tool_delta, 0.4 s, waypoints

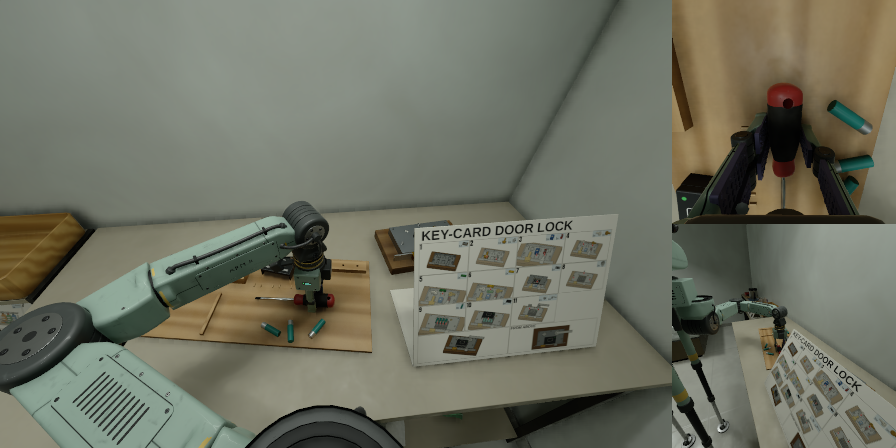R -57 567 360, 0 100 0, -7 0 -100, 32. Base. Camera 1358, 0 66 75, 100 0 0

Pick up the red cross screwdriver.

R510486457500500500497 B500500500
